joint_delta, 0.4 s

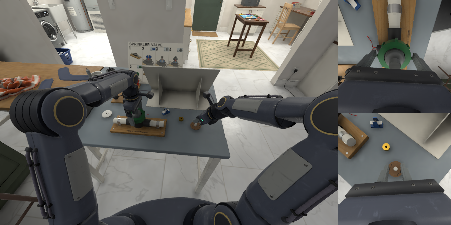R joints -1 16 -8 112 14 24 125, 506 -208 70, 48 31 -82, 55 -84 0, 33. L joints -23 40 -12 74 -12 72 92, 543 114 90, 0 0 -100, -96 28 0, 104. Torso joints 390. Base. Head -6 46. Camera 53 -8 605, 69 -7 -72, -10 -100 0

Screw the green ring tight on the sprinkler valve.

L470505448499537497707466 B500500500
